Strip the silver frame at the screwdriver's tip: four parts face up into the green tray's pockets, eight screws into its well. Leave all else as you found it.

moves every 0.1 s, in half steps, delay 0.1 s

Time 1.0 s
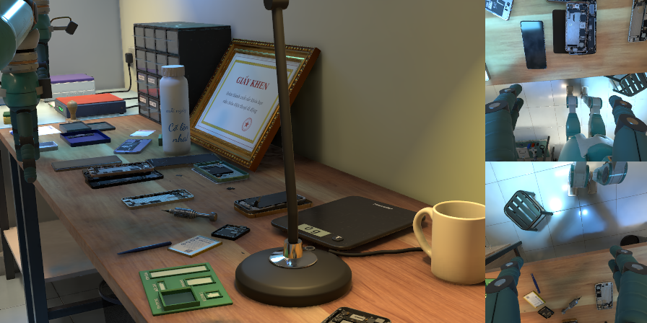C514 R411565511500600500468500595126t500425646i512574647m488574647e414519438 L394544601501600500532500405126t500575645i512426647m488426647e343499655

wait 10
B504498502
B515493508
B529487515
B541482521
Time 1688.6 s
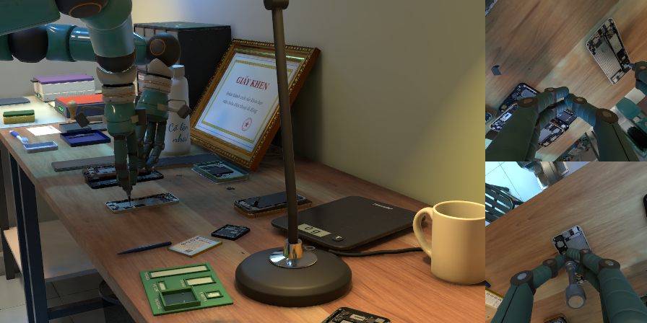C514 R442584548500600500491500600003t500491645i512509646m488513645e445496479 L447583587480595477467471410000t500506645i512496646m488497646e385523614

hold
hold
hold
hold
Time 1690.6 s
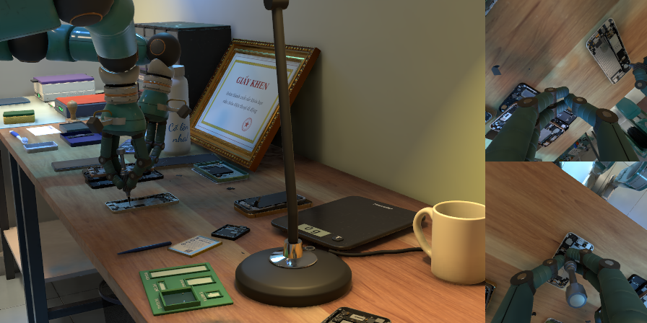C514 R443584548500600500409500541003t500491645i512509646m488513645e446499478 L447583587480595477467471410000t500506645i512496646m488497646e385523614

R504504501498404500500
R502504502498404500500e502512500
R502504502498402500500
R500504502500404500500e501506504
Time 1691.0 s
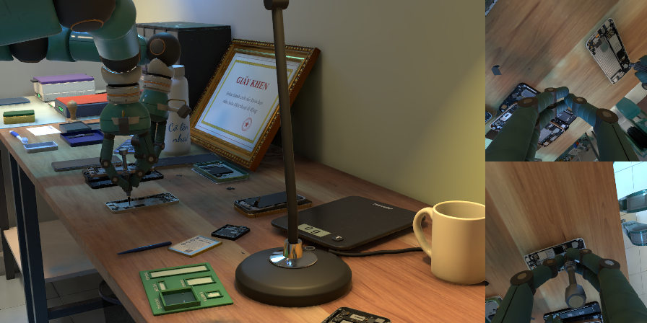C514 R444584548500600500404500472003t500491645i512509646m488513645e446500478 L447583587480595477467471410000t500506645i512496646m488497646e385523614

R500504502500404500500
R501504504500404500500
R501504504500410500500e501506504
R500504502500444500500
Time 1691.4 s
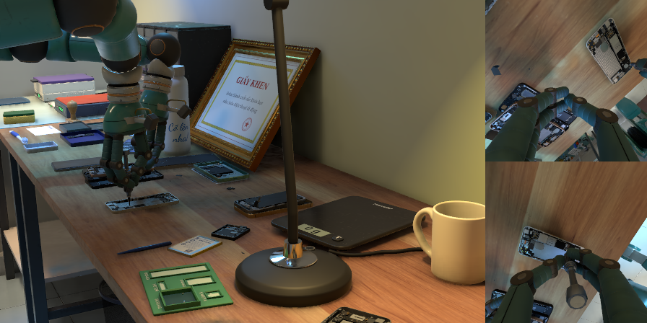C514 R444584549500600500446500416003t500491645i512509646m488513645e446502478 L447583587480595477467471410000t500506645i512496646m488497646e385523614

hold
R500504500500496500500
hold
hold
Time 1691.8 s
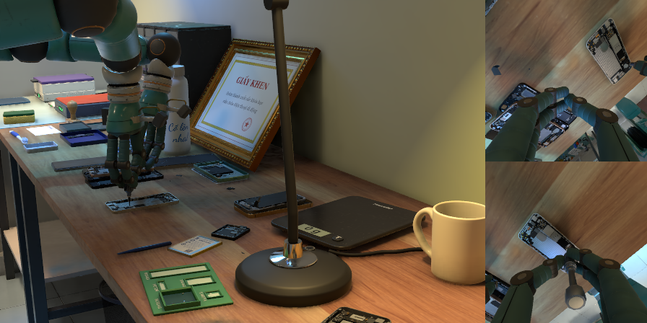C514 R444584549500600500469500405003t500491645i512509646m488513645e446502478 L447583587480595477467471410000t500506645i512496646m488497646e385523614

hold
hold
hold
hold
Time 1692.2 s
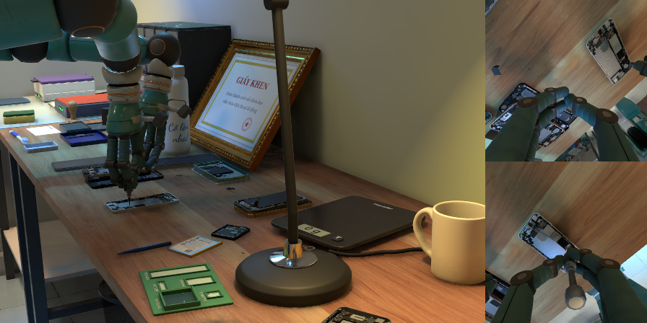C514 R444584549500600500469500405003t500491645i512509646m488513645e446502478 L447583587480595477467471410000t500506645i512496646m488497646e385523614

hold
hold
hold
hold
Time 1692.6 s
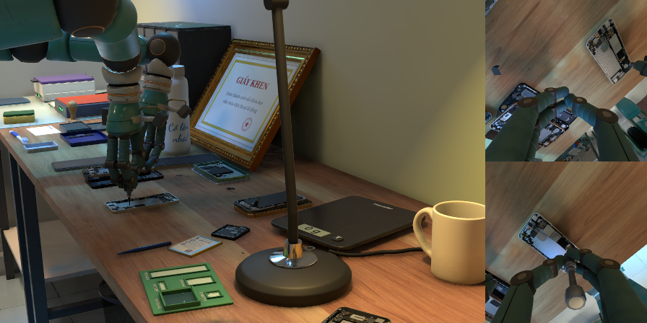C514 R444584549500600500469500405003t500491645i512509646m488513645e446502478 L447583587480595477467471410000t500506645i512496646m488497646e385523614

hold
R500498500
R500494500
hold
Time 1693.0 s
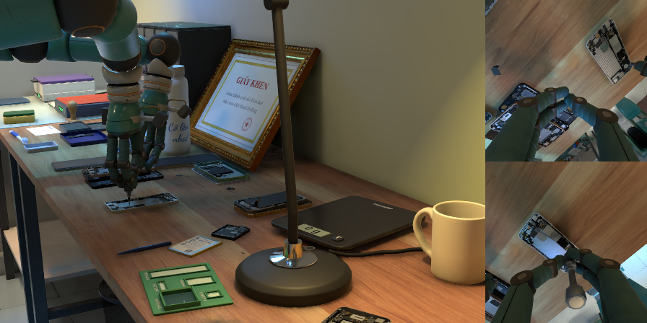C514 R444584549499600500469500405003t500491645i512509646m488513645e446502478 L447583587480595477467471410000t500506645i512496646m488497646e385523614

Rt500515492i500495498m500481491
Rt500514493i500496499m500482492
R502500498
hold
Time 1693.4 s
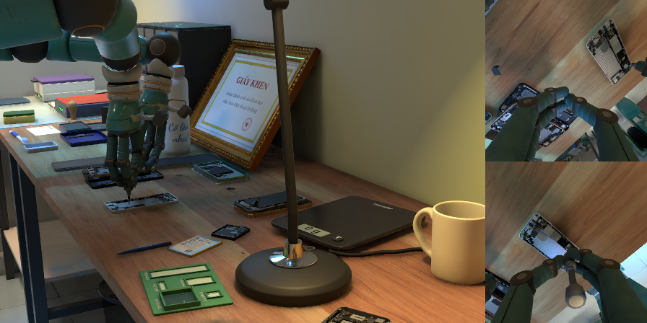C514 R444584549499600500469500405004t500490645i512509646m488513645e446502478 L447583587480595477467471410000t500506645i512496646m488497646e385523614

R500502500
R500504500
R500506500
hold
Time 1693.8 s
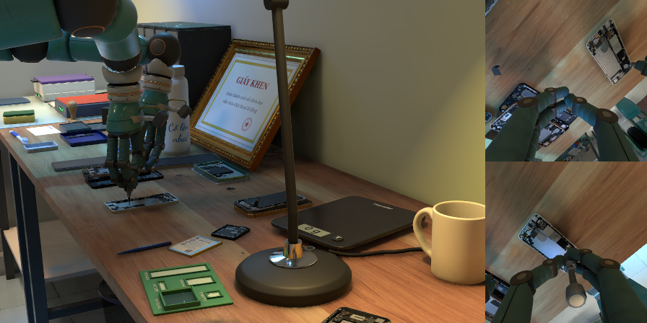C514 R444584549500600500469500405004t500490645i512509646m488513645e446502478 L447583587480595477467471410000t500506645i512496646m488497646e385523614

R500504500t500515493i500494498
Rt500518491i500492497m500480491
Rt500520490i500491496m500478490
Rt500521489i500490496m500477489
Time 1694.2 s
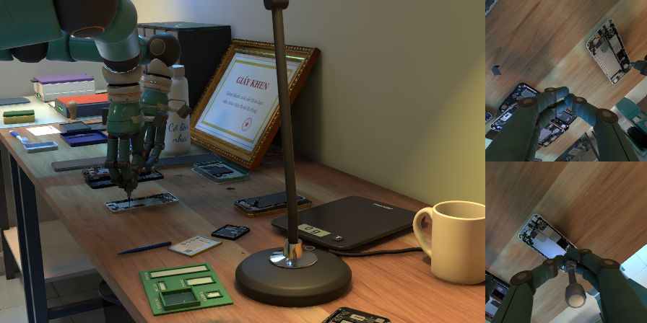C514 R444584549500600500469500405003t500491645i512509646m488513645e446502478 L447583587480595477467471410000t500506645i512496646m488497646e385523614

hold
hold
hold
hold
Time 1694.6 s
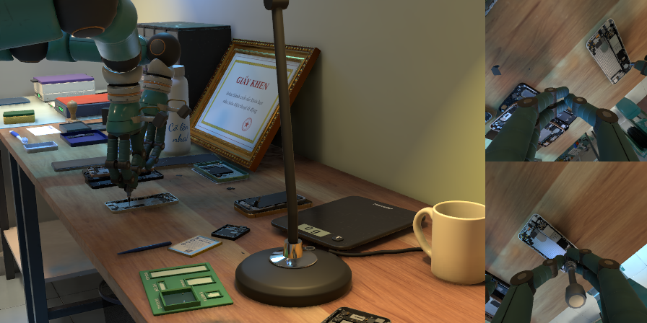C514 R444584549499600500469500405003t500491645i512509646m488513645e446502478 L447583587480595477467471410000t500506645i512496646m488497646e385523614

hold
hold
hold
hold
hold
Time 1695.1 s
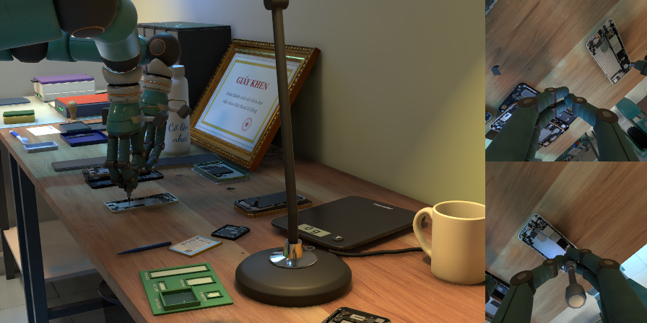C514 R444584549499600500469500405003t500491645i512509646m488513645e446502478 L447583587480595477467471410000t500506645i512496646m488497646e385523614

hold
R500500500
R500496500
R500494500
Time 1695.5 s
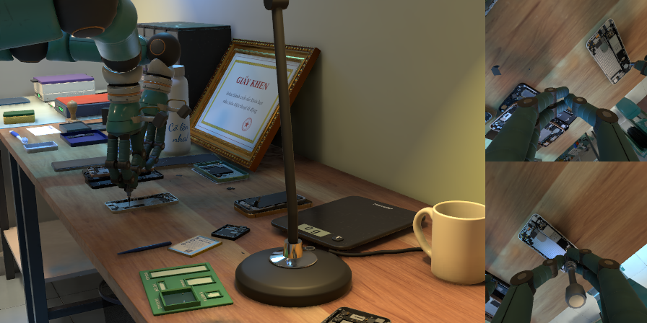C514 R444584549499600500469500405003t500491645i512509646m488513645e446502478 L447583587480595477467471410000t500506645i512496646m488497646e385523614

Rt500515493i500495498m500481492
Rt500514493m500482492
R500500502
R500502502i500495498
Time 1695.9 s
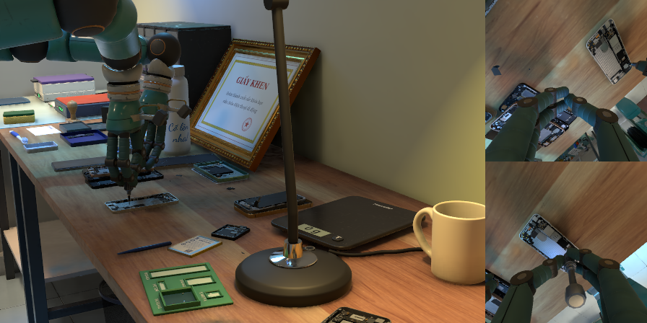C514 R444583549500600500469500405004t500490645i512509646m488513646e446502478 L447583587480595477467471410000t500506645i512496646m488497646e385523614

R500504502
R500504500
R500504500
R500504500
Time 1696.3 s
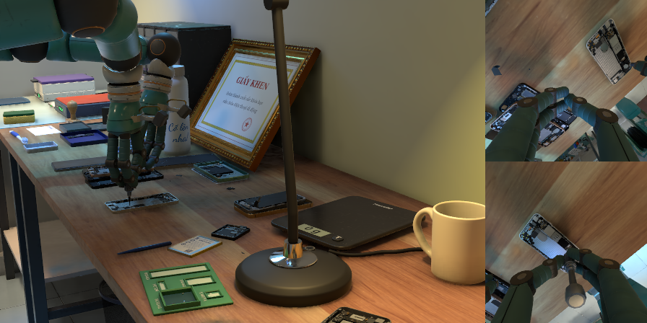C514 R444584549499600500469500405004t500490645i512509646m488513646e446502478 L447583587480595477467471410000t500506645i512496646m488497646e385523614

R500504500
Rt500516493i500494498
Rt500518491i500492497m500480491
Rt500520490i500491496m500478490
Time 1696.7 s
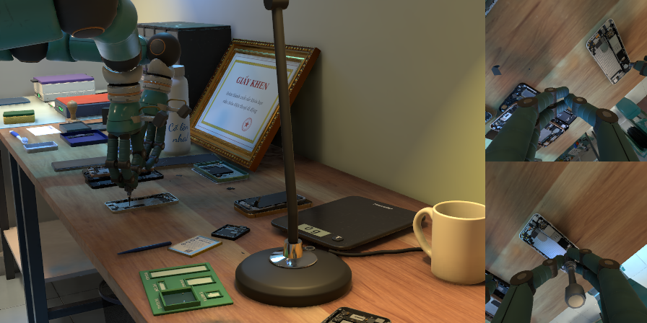C514 R444584549500600500469500405004t500490645i512509646m488513645e446502478 L447583587480595477467471410000t500506645i512496646m488497646e385523614

Rt500521489i500490495m500478489
hold
hold
hold
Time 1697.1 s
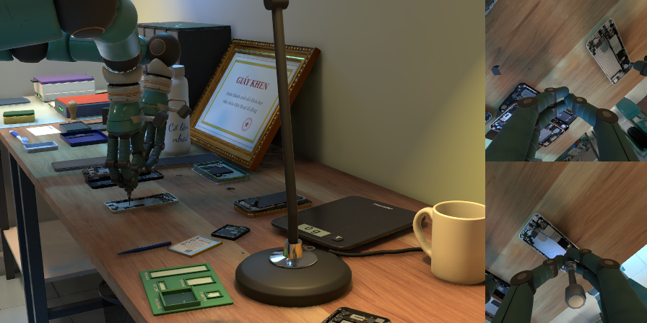C514 R444584549500600500469500405003t500491645i512509646m488513645e446502478 L447583587480595477467471410000t500506645i512496646m488497646e385523614

hold
hold
hold
hold
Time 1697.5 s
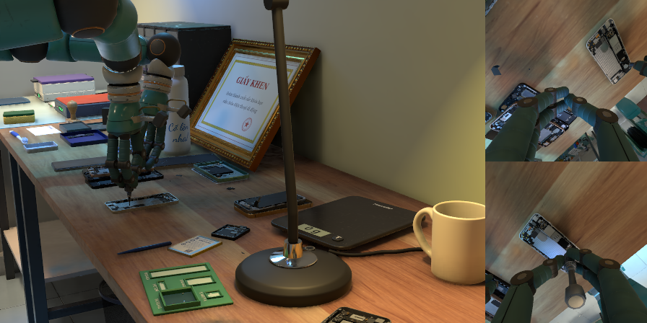C514 R444584549500600500469500405003t500491645i512509646m488513645e446502478 L447583587480595477467471410000t500506645i512496646m488497646e385523614

hold
hold
R500502498
R500498498
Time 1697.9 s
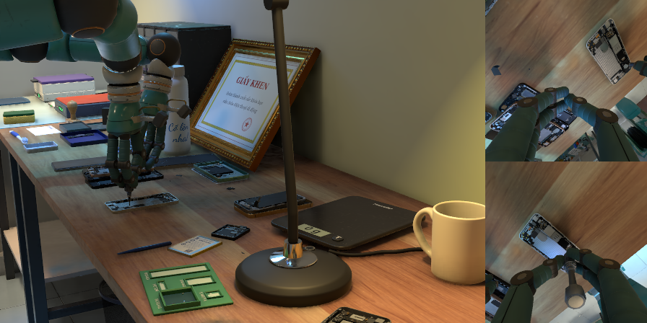C514 R444584549499600500469500405003t500491645i512509646m488513645e446502478 L447583587480595477467471410000t500506645i512496646m488497646e385523614

hold
Rt500518490i500492497m500479490
R500500500t500514493i500496498m500482492
R500502500
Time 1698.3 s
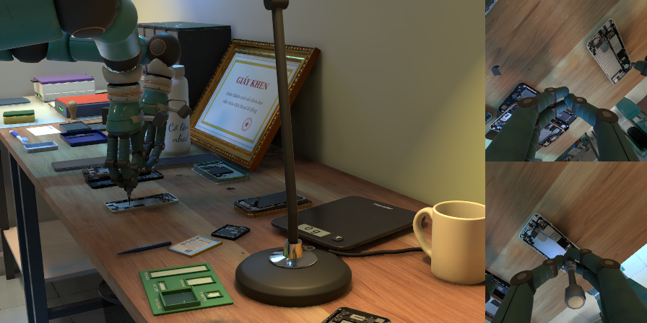C514 R444584549499600500469500405003t500491645i512509646m488513645e446502478 L447583587480595477467471410000t500506645i512496646m488497646e385523614

R500504500
R500504500i500495498m500483492
Rt500516492i500494498m500482492
R500504500t500518491i500492497m500480491
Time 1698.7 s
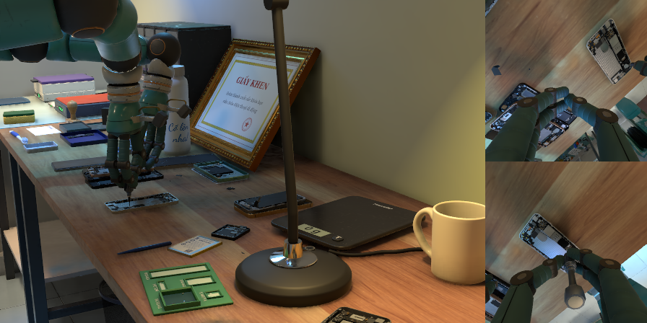C514 R444584549500600500469500405004t500490645i512509646m488513645e446502478 L447583587480595477467471410000t500506645i512496646m488497646e385523614

Rt500520490i500490497m500478490
Rt500521489i500490496m500478489
hold
hold
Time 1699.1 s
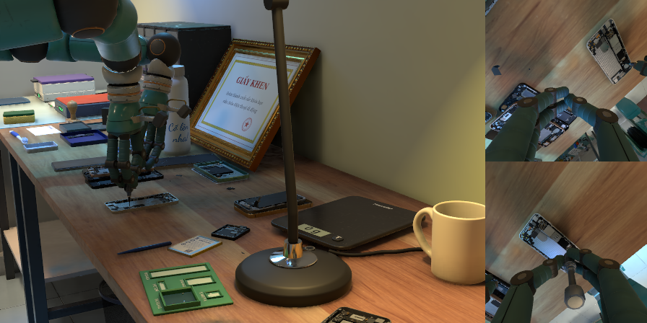C514 R444584549500600500469500405003t500491645i512509646m488513645e446502478 L447583587480595477467471410000t500506645i512496646m488497646e385523614

hold
hold
hold
hold
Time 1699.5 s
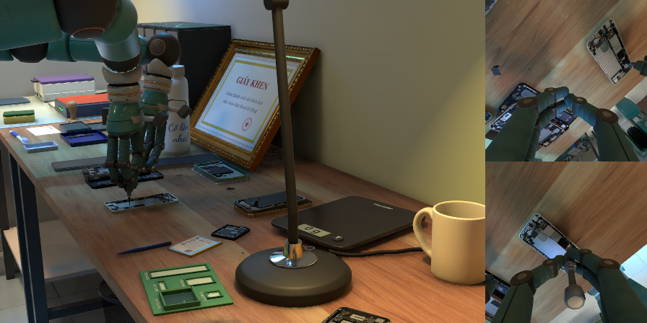C514 R444584549500600500468500405003t500491645i512509646m488513645e446502478 L447583587480595477467471410000t500506645i512496646m488497646e385523614

hold
hold
hold
hold
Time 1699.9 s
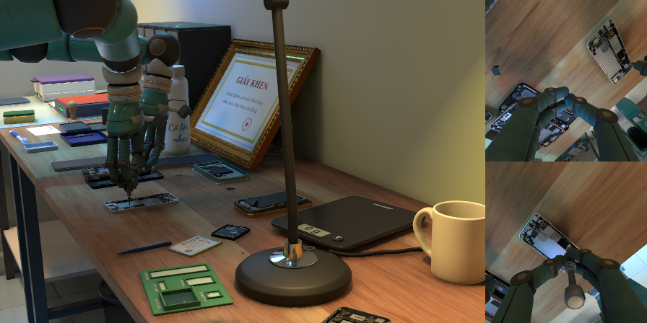C514 R444584549500600500469500405003t500491645i512509646m488513645e446502478 L447583587480595477467471410000t500506645i512496646m488497646e385523614

hold
R500502500
R500500500
R500498500
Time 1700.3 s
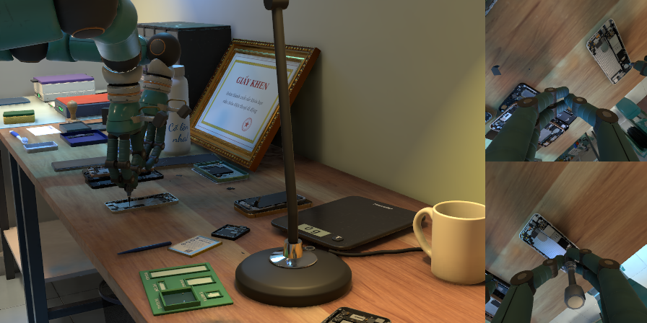C514 R444584549500600500469500405003t500491645i512509646m488513645e446502478 L447583587480595477467471410000t500506645i512496646m488497646e385523614

R500496500t500518491i500492497m500480491
R500492500t500514493i500496498m500483492
R500490500
R500490500500508500500
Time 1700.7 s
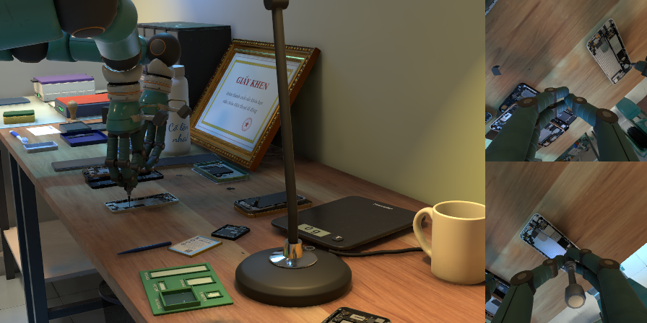C514 R444583549499600500469500405003t500490645i512509646m488513645e446502478 L447583587480595477467471410000t500506645i512496646m488497646e385523614

R500494498500542500500i500495498
R502498498500580500500e498486498
R501500496500600500500
R499500496500604500500t500517491i500493497m500481491
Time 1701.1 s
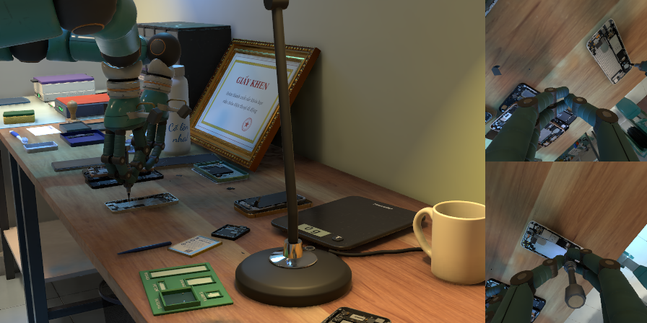C514 R444582549500600500442500419004t500490645i512509646m488513645e446500478 L447583587480595477467471410000t500506645i512496646m488497646e385523614

R497500496500602500500t500519490i500491496m500479490e498492502
R497500496500602500500t500521489i500489496m500478490
R496500499500602500500
R496500499500604500500i500490496e497486505
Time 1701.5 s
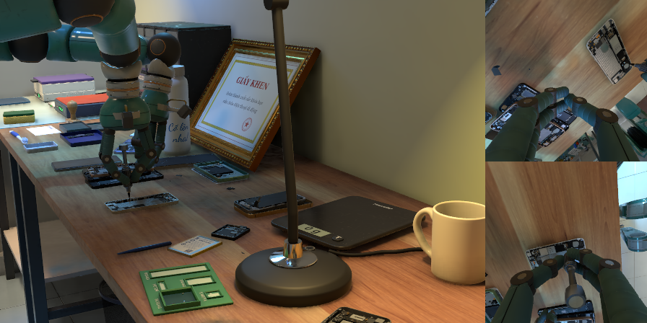C514 R444582548500600500400500490003t500491645i512509646m488513645e446498478 L447583587480595477467471410000t500506645i512496646m488497646e385523614

R496500499500604500500
R496498499500602500500
R496502499500602500500e498490502
R498500500502604500500
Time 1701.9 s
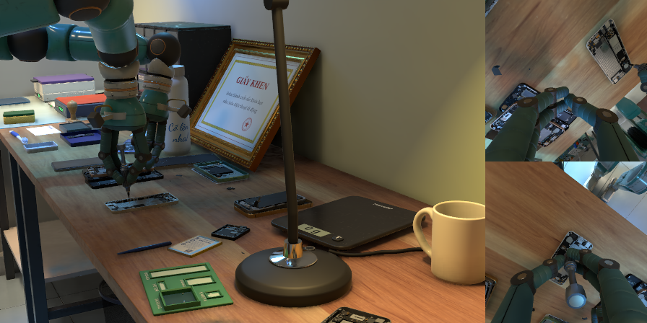C514 R443582548500600499416500554003t500491645i512509646m488513645e445497478 L447583587480595477467471410000t500506645i512496646m488497646e385523614

R496500503502604500500
R496498503500602500500e497488507
R496498503500602500500
R498498502502596500500e493484509
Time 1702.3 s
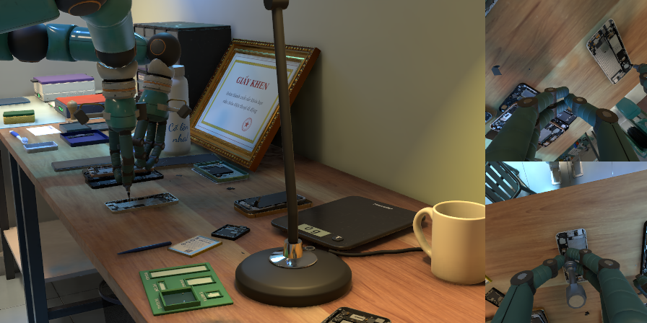C514 R442582548500600499485501599003t500491645i512509646m488513645e444493480 L447583587480595477467471410000t500506645i512496646m488497646e385522613

R498502500500562502500
R500500502500524500500
Rt500518490i500492496m500479490
Rt500514493i500495498m500482492
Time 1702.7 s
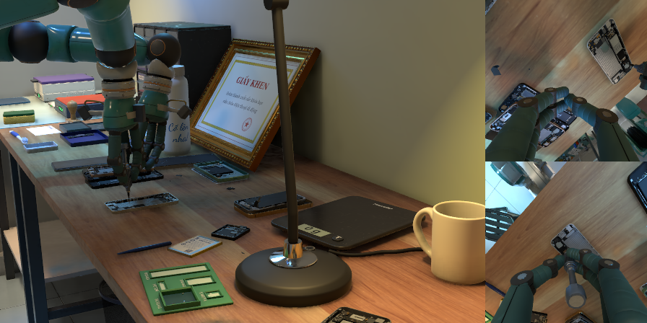C514 R442582548500600500522500598003t500491645i512509646m488513645e444492480 L447583587480595477467471410000t500506645i512496646m488497646e385523614

hold
hold
hold
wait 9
R500474500
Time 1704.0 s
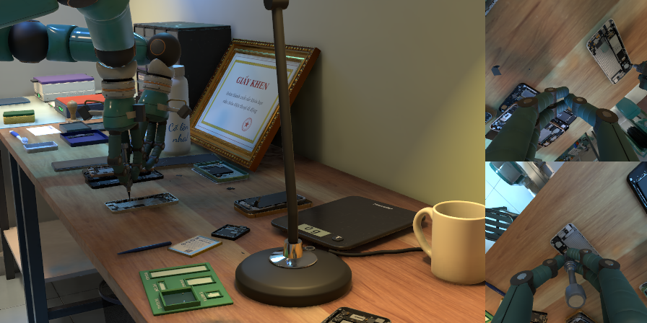C514 R442582548500600500522500598004t500490645i512509646m488513645e444492481 L447583587480595477467471410000t500506645i512496646m488497646e385523614

R501452496500502500500
R506452485500510500500
R509466470500520502500
R516482459500530502500
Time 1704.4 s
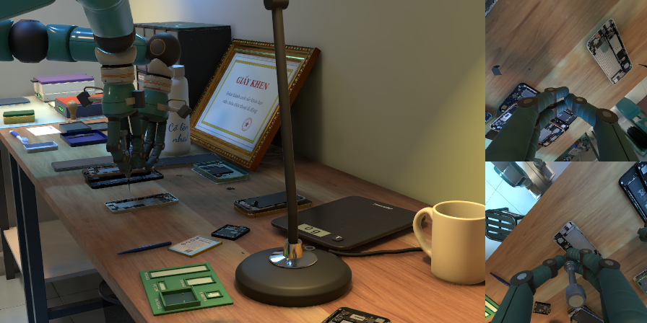C514 R443574546500600500527500596004t500490645i512509646m488513645e443488475 L447583587480595477467471410000t500506645i512496646m488497646e385523614

R520494450500534500500
R520500446500536500500e496488452
R519500444500538500500
R520500446500538500500
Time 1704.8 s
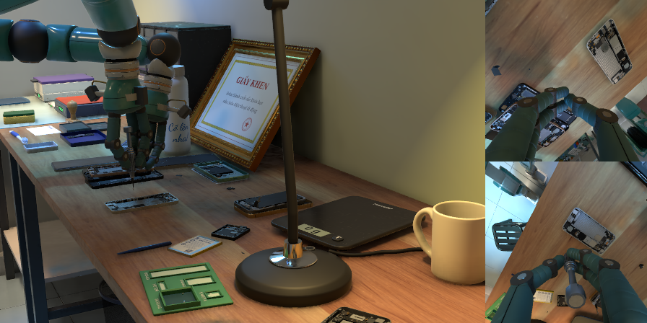C514 R447573535500600500550500586004t500490645i512509646m488513645e442486465 L447583587480595477467471410000t500506645i512496646m488497646e385523614

R520502446500536500500
R520500446500536500500
R519500444498536500500
R521500444498536500500e489494455
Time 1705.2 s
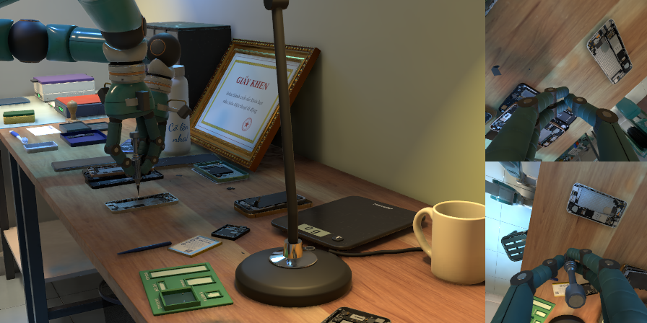C514 R451573524500600500572500569004t500490645i512509646m488513645e441486454 L447583587480595477467471410000t500506645i512496646m488497646e385523614

R521500446500536500500
R520498448500536500500
R520500446500538500500
R519500444500538500500
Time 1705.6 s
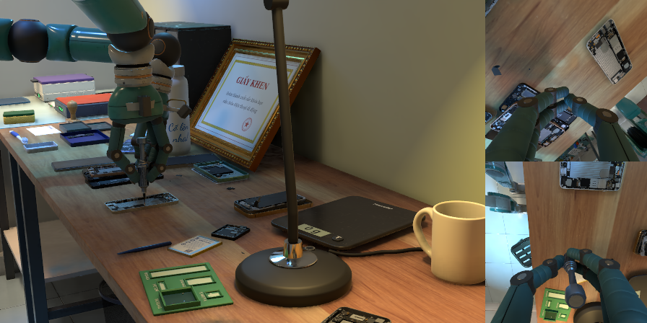C514 R455573514500600500586500551004t500490645i512509646m488513645e439486447 L447583587480595477467471410000t500506645i512496646m488497646e385523614

R519500444500536500500
R520500446500536500500
R520500446500536500500
R520500446498536500500e482502462
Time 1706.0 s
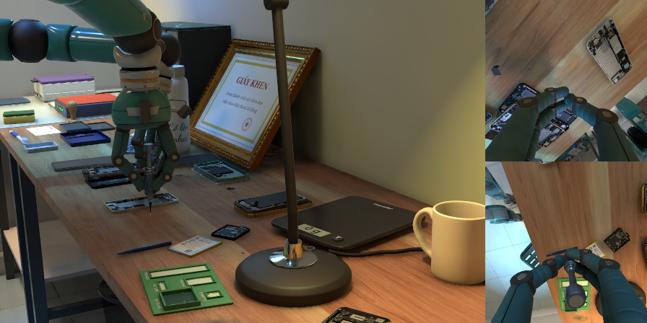C514 R459573502500600500597500525004t500490645i512509646m488513645e435487437 L447583587480595477467471410000t500506645i512496646m488497646e385523614

R519500444498536500500e480500465
R520500446500536500500e480502465
R520500446500538500500e480506465
R520500446500538500500e480506467
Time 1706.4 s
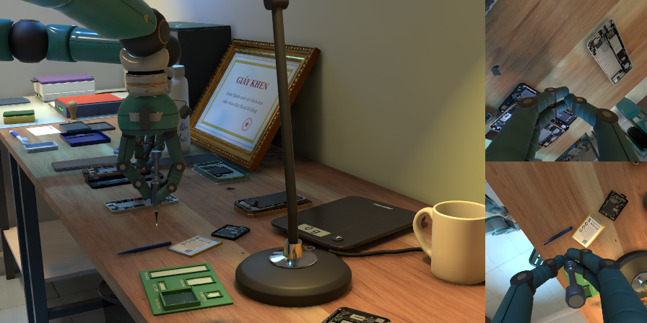C514 R464572489500600500600500495004t500490645i512509646m488513645e430488427 L447583587480595477467471410000t500506645i512496646m488497646e385523614

R520500446500536500500
R520500446500536498500
R519500444500536498500
R519500444500536500500
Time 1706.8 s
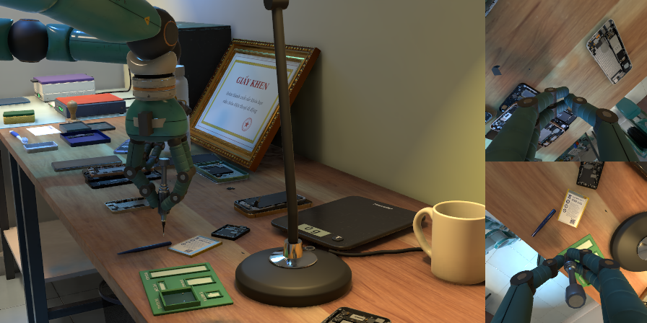C514 R468573477500600500595500467004t500490645i512509646m488513645e426490420 L447583587480595477467471410000t500506645i512496646m488497646e385523614

R520500446500536500500
R520500446500536500500
R520500446498536500500
R520500446498538500500
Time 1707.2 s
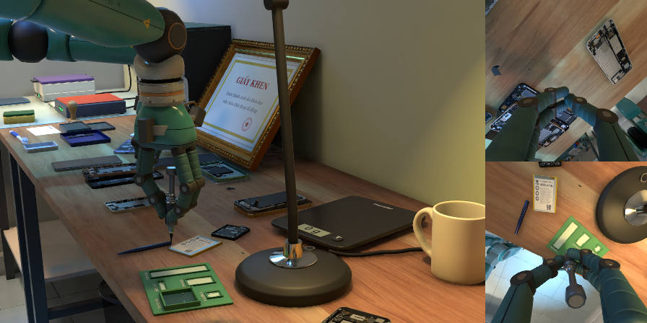C514 R472573467500600500584500446004t500490645i512509646m488513645e423491416 L447583587480595477467471410000t500506645i512496646m488497646e385523614

R520498446500538500500
R520500446500536500500
R519504452500534500500i500494497m500483493
R513518467500522500500
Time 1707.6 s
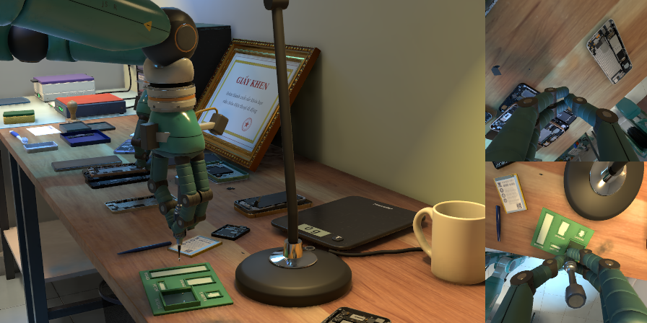C514 R477573454500600499564500423004t500490645i512509646m488513645e419493412 L447583587480595477467471410000t500506645i512496646m488497646e385523614

R508530485500510498500
R501524496
hold
hold
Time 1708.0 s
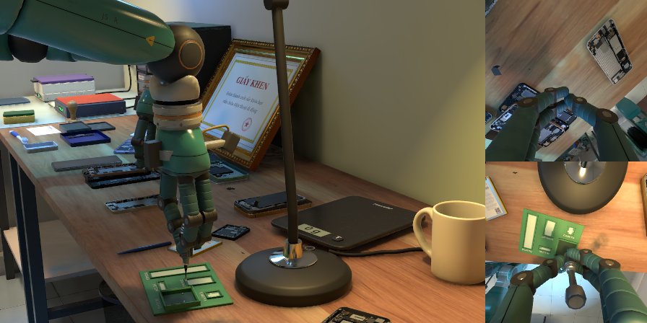C514 R478577451500600500558500418004t500490645i512509646m488513646e419494412 L447583587480595477467471410000t500506645i512496646m488497646e385523614

hold
R500500500
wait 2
R498512498
R496522499
R496524499
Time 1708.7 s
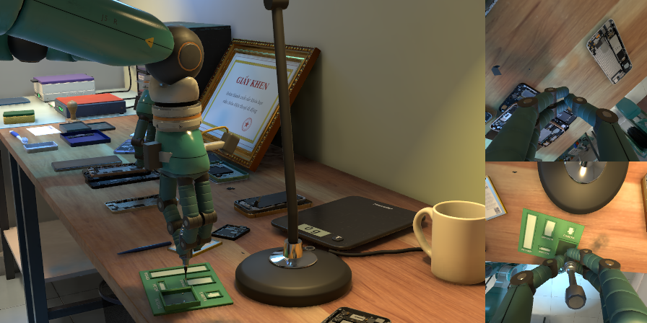C514 R477579451500600500558499418004t500490645i512509646m488513646e420494412 L447583587480595477467471410000t500506645i512496646m488497646e385523614

R500518500
R500512500
R500510500
R500508500
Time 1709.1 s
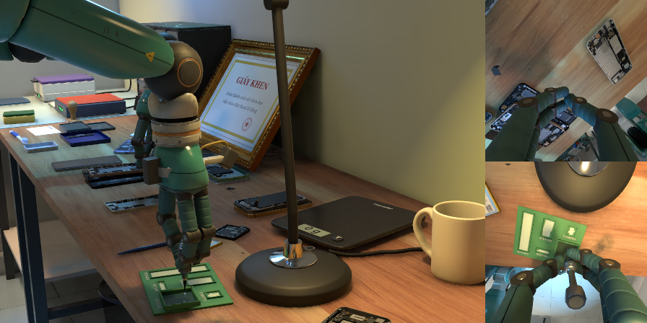C514 R477582451500600500558500418004t500490645i512509646m488513646e420494412 L447583587480595477467471410000t500506645i512496646m488497646e385523614

hold
R500502500
R500504500
hold
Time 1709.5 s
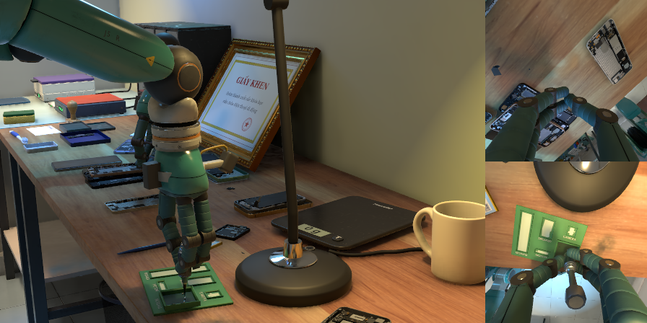C514 R477584451500600500558500418004t500490645i512509646m488513646e421495412 L447583587480595477467471410000t500506645i512496646m488497646e385523614

R500502500t500515492m500482492
Rt500518491i500492497m500480491
Rt500520490i500490496m500479490
Rt500520489i500489495m500478489
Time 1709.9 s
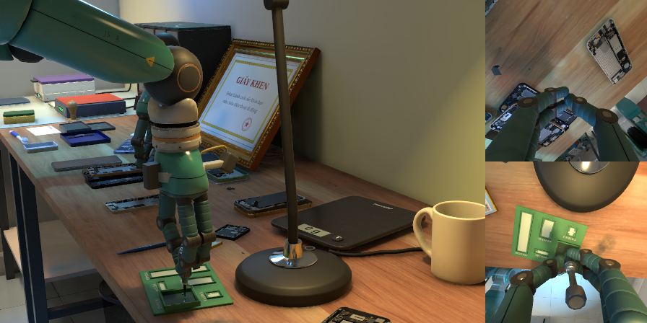C514 R477584451500600500558499418003t500491645i512509646m488513646e421495412 L447583587480595477467471410000t500506645i512496646m488497646e385523614

hold
hold
R502500502
hold
R504500501t500517491i500492497m500481491
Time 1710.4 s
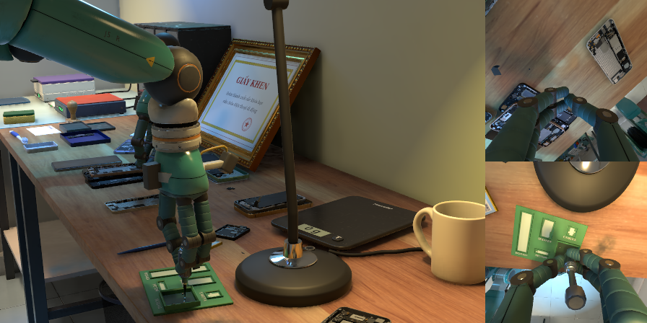C514 R477584451500600500558500418003t500491645i512509646m488513645e421495413 L447583587480595477467471410000t500506645i512496646m488497646e385523614

R504500501t500514493i500495498m500483492
R503498504
Rm500483493
R502496502
